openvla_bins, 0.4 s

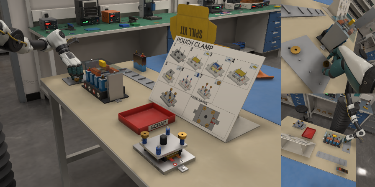R -326 -77 1431, 1 92 39, 77 24 -59, 24, tips 15 20 125, 15 74 125, 6 44 75, -10 40 66, -21 39 60. Base. Camera 514, -1 -92 -40

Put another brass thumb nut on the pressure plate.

128 128 129 128 128 128 31 128 133 128 128 123 128 128 128 128 128 128 128 128 128 128 128 128 128
